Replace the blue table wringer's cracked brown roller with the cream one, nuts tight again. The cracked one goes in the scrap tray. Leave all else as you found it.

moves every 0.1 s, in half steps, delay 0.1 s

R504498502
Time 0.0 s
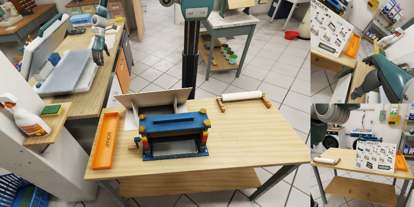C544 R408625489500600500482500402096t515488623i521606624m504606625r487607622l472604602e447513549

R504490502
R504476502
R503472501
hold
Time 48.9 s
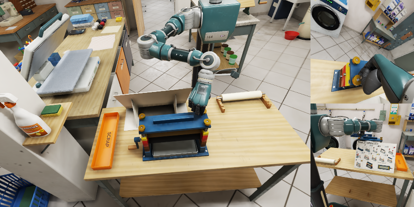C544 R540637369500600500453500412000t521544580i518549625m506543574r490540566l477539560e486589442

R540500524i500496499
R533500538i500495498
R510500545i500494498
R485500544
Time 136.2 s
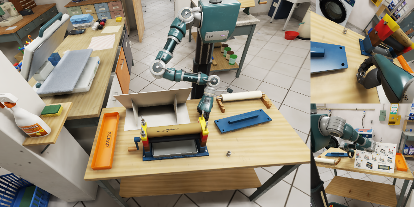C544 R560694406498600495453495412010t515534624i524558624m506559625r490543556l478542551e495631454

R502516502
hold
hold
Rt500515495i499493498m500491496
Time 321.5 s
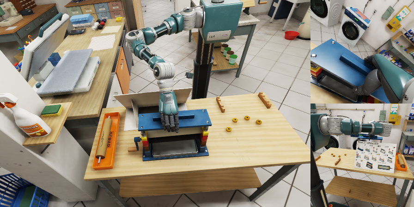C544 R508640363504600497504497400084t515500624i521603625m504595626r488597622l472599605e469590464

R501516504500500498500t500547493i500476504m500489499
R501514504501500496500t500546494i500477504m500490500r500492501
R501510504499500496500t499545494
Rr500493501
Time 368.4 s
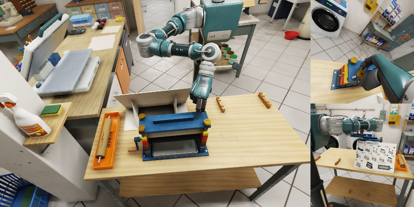C544 R540630372499600498453498412023t515528624i524566625m507566625r490542558l479541552e485587443

R505498503
hold
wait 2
R511502506
R520506508
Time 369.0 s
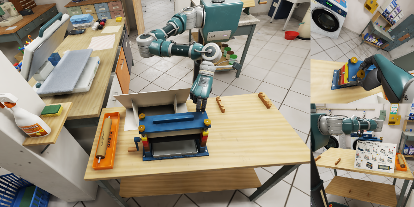C544 R541630372499600498453498412023t515528624i524566625m507566625r490542558l479541552e485587443

R518512509
R509514504
R502514502
R500510502
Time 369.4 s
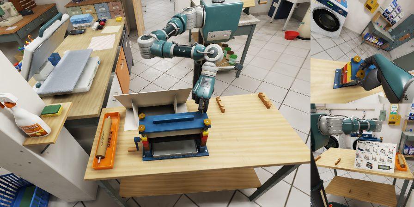C544 R543632373499600498453498412023t515528624i524566625m507566625r490542558l479541552e486588442

R502506502
hold
hold
hold
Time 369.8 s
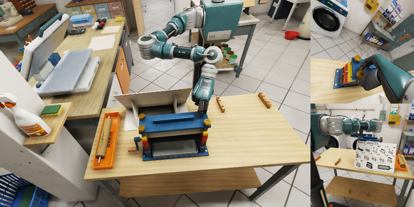C544 R543634372499600498453498412023t515528624i524566625m507566625r490542558l479541552e486589442

R503508504
R503516504
R501516504
hold
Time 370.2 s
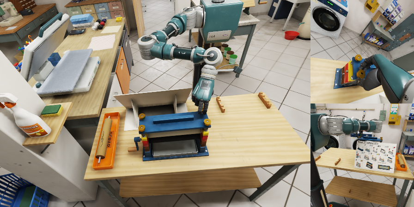C544 R543635373499600498453498412023t515528624i524566625m507566625r490542558l479541552e486590442

hold
R503498504
hold
Rt500503499i500498499m500498499
Rt501500500i500499500m500499500
Rt500499500i500501500m500501500
Rt500498500i500502500m500502500
Rt500497500i500503500m500502500
Rt500497500i500503500m500503500
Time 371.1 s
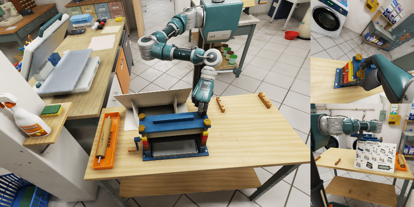C544 R543636373499600498453498412026t515527624i524567626m507568626r490542558l479541552e486590442

Rt500495500i500505500m500504500r500500502l500499502
Rl500498503
Rr500499506l501498503
Rl501498503
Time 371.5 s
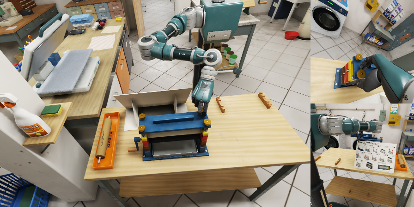C544 R543636373499600498453498412035t515522624i524573626m507573626r490542559l478540554e486590442

R502490502r500499505
R502476502r500500502l500500502
R502462502r500500502
R503454504
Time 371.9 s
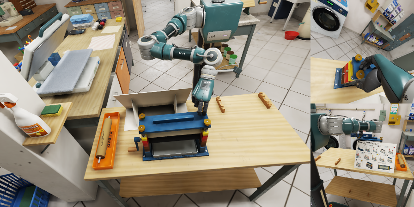C544 R543634373499600498453498412037t515521624i524573626m507573626r490540565l479538557e486590442

R503460504l500500501
hold
R502494502t500499501l500501501
hold
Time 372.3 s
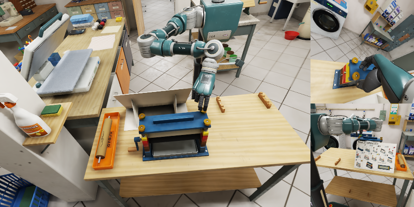C544 R543627373499600498453497412037t515521624i524573626m507573626r490540566l479538559e486587442

hold
hold
Rt515507500i501510500m500505501r500500501
Rt540525493i502533496m500526503r500498514l500499506
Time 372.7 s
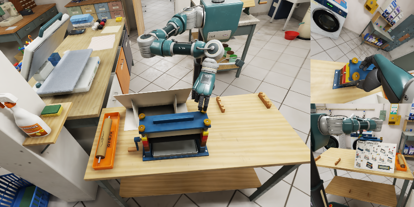C544 R543627373499600498453498412038t515520625i524573626m507573626r490540566l478539559e486587442

Rt550546477i502551486m499551497r496523546l497507530
Rt534559461i501553474m498563482r493575547l487542543
Rt500560456i500531481m498549476r492603510l478575522
Rt485540469m499522485r496577483l485569496
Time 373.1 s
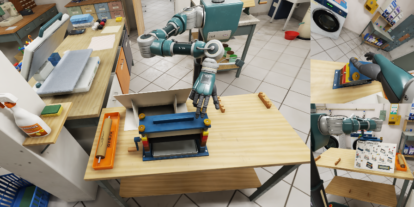C544 R543627373499600498453498412044t572575595i526633607m505636617r484590622l468563602e486587442

Rt490516487i500506494m499508492r500523488l495535487
Rt496500501i497494506m499498501r501501499l501511491
Rt499486510i491464523m499456519r502475515l501497502
Rt490472514i491429527m500410504r504433511l506462513
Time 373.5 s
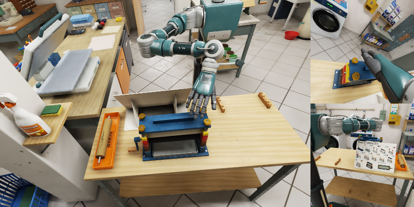C544 R543627373499600498453498412025t558600576i524635606m504646609r483636606l460617590e486587442

Rt478460508i496425514m502407465r506409476l515428495
Rt469457496i500447500m502446454r505433451l515433466
Rt477471494i501477496r502475455l504465460
Rt487485495i500492498m501497491r501497480l505493478
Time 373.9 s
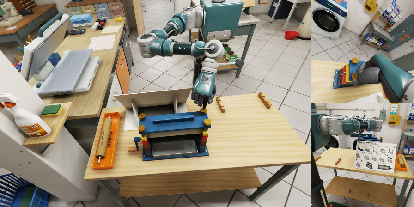C544 R543627373499600498453498412000t536561586i517557627m505545587r489543588l472546586e486587442

Rt494495498i500495498m501499494r501500493l503500492
R500500500t497497498i500497499m500500495l502500496
R489502488e496494503
R479506476502500498500i500499500
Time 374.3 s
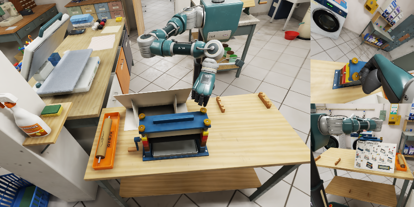C544 R543628372499600498453498412000t522545581i517548624m506543575r490540566l478539560e486587442

R476516472504500497500i500499500
R481530479i500501500
R492538491i500501500
R500538500
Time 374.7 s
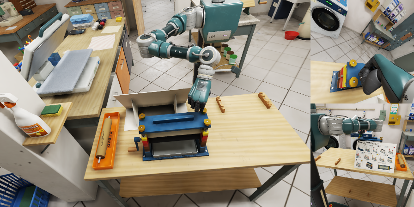C544 R538632367500600500453500412000t521544580i517546624m506543574r490540566l478539560e485587443

R503524504i500502501
Ri500502501
hold
R502498502
hold
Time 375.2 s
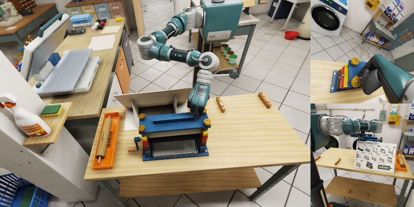C544 R538636367500600500453500412000t521544580i518548624m506543574r490540566l478539560e485590443

R507498505
R519496512
R517494525
R501496535
R494498540i500498499
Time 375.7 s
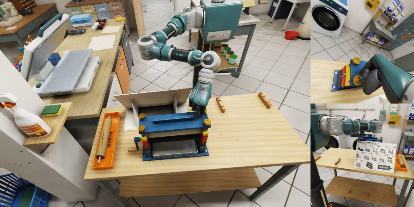C544 R540636369500600499453499412000t521544580i517550625m506543574r490540566l478539560e486590443

R505500546
R525500540i500496499e500496500
R544500524i501493498
R549500502i501491498
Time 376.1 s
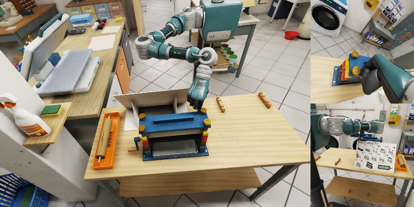C544 R539636375500600499453499412000t521544580i516556627m506543574r490540566l478539560e483590446

R551500479
R544500458i501491497
R517496447i500497499
R480500463
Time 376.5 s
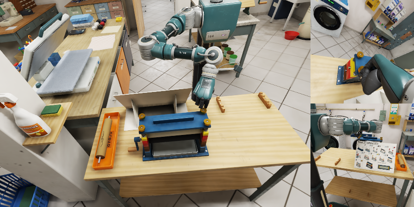C544 R547636374500600500453500412000t521544580i518544623m506543574r490540566l478539560e489590440

R457498488i500501500
R455496511i500502501
R463498528i499504502
R481500545i499501500
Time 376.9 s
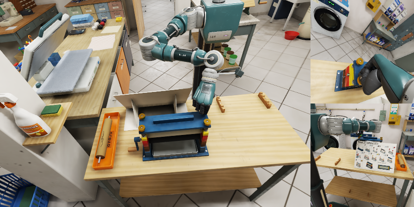C544 R542636368500600499454499411000t521544580i518548625m506543574r490540566l478539560e487590442

R504502550i500497499e488498513
R528500537i501493498e502494498
R545500519i501493498
R549500498i500497499
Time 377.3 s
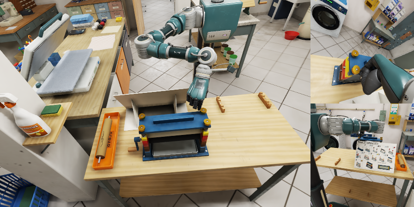C544 R539636377500600499453499412000t521544580i517551626m506543574r490540566l478539560e483590446

R546500476i500498499
R523500463
R498500462i500501500
R478498472
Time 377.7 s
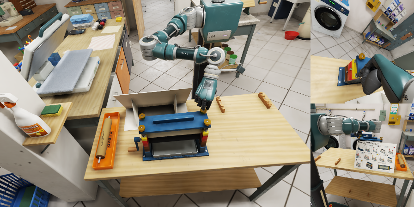C544 R547636374500600500453500412000t521544580i518545623m506543574r490540566l478539560e488590440

R465498487i499504502
R460498504i499506502
R459500527i499503501
R476500544i499500500
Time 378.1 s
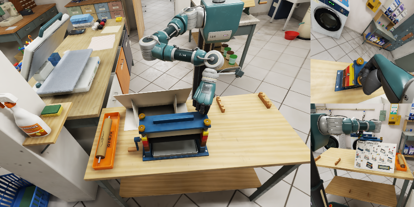C544 R543636368500600499454500411000t521544580i517549625m506543574r490540566l478539560e487590442

R504500550i500499500
R530498539i500497499
R545500519i501496499e515498485
R549500498i501495498e527498474
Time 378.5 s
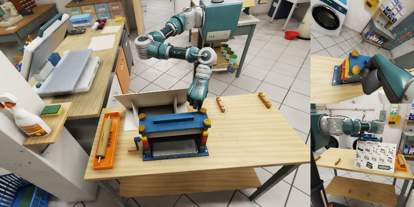C544 R539636377500600499453499412000t521544580i516553626m506543574r490540566l478539560e483591446

R546500476i501496499e531498471
R523500463i500499500
R498500462
R476498472i500502501
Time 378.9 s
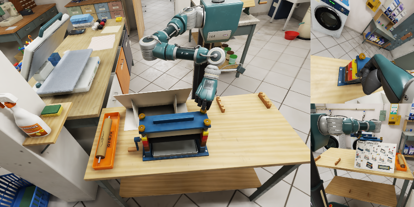C544 R547636374500600500453500412000t521544580i518546624m506543574r490540566l478539560e489590440

R465498487i500502501
R458498505i499503501
R461500526i499503501
R478502543
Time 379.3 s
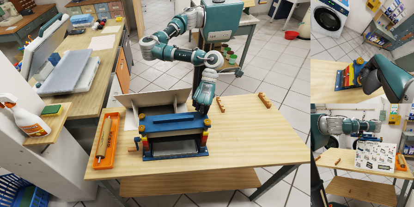C544 R542636368500600499454500411000t521544580i517549625m506543574r490540566l478539560e487590442

R504500550
R529498539
R545500521i501495499e515498485
R549500498i501495499
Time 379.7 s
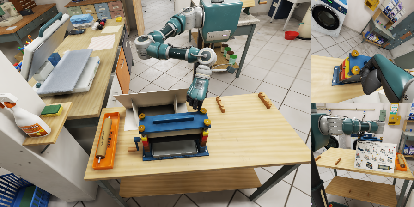C544 R539636377500600499453499412000t521544580i517551625m506543574r490540566l478539560e483591446

R548500478
R527500462
R500500461i500501500
R476498472i500501500
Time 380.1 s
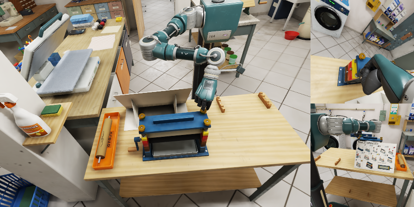C544 R547637373500600500453500411000t521544580i518545624m506543574r490540566l478539560e489590440

R463498489
R460498506i499505502
R463498528i499505502
R479500545
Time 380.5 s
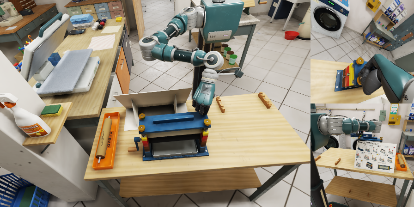C544 R542636368500600499454500411000t521544580i518548625m506543574r490540566l478539560e487590442

R504500550i500497499
R529500539i500496499e502494498
R545502521i500495498e519496482
R549500500i500496499
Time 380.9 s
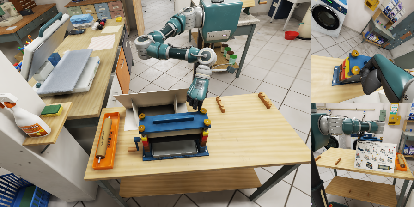C544 R539636377500600499453499412000t521544580i517551625m506543574r490540566l478539560e483590446

R548502478i500496499
R527500462i500498499
R500500461i499502501
R476498472i500501500
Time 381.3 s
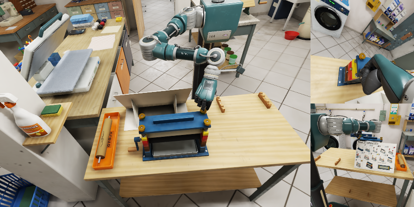C544 R547637374500600500453500412000t521544580i518545624m506543574r490540566l478539560e489590440

R463498489i499504501
R460498494
R460496494i499505502
R471496496
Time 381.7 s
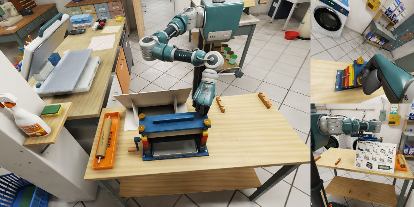C544 R542637368500600500454500411000t521544580i517547624m506543574r490540566l478539560e487590442

hold
Ri500501500
Ri500499500
hold
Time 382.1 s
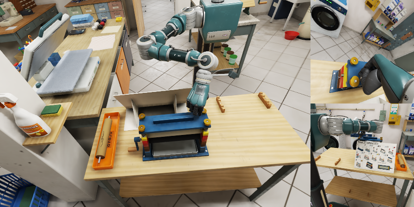C544 R537636367500600500453500412000t521544580i517548625m506543574r490540566l478539560e485590443

R503500504
R510500510
R518502519
R510502529
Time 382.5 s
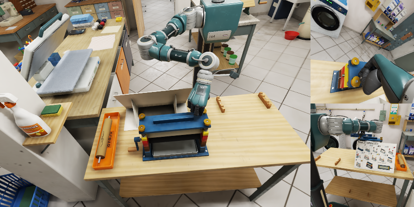C544 R538636368500600500453500412000t521544580i517547624m506543574r490540566l478539560e485590443

R497500537
R501500543i500498499e479492519
R515500544e491494508
R535500532502500500500i501495499
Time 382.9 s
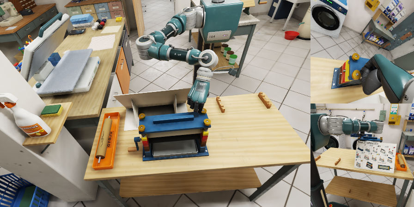C544 R539637373500600499453499412000t521544580i516555626m506543574r490540566l478539560e483590445

R548500515i502491498
R551500491
R549502469i502488497
R539500451i502491497
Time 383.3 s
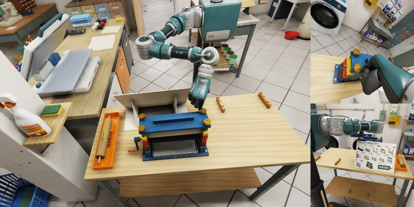C544 R541637378499600500451500413000t521544580i516556627m506543574r490540566l478539560e485590443

R503498448i500498499
R468500474i500501500
R451496500i499503501
R460496522i499504502
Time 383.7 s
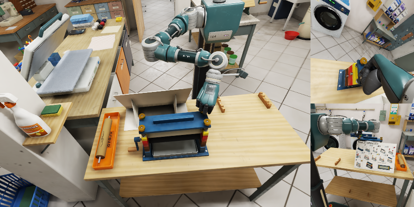C544 R546637368500600501453501412000t521544580i518543623m506543574r490540566l478539560e489591440

R471500537i500498500
R495500546i500498499
R519500545i501496499e495498505
R539500531i500497499e510496490
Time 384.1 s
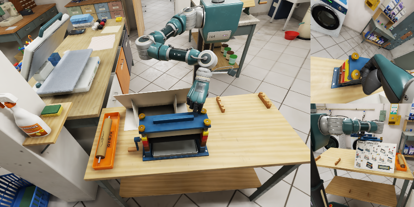C544 R538637374500600500453500412000t521544580i516552626m506543574r490540566l478539560e483591446

R548498515
R545490511i501493498
R541476510i501492498
R532456497i501491498
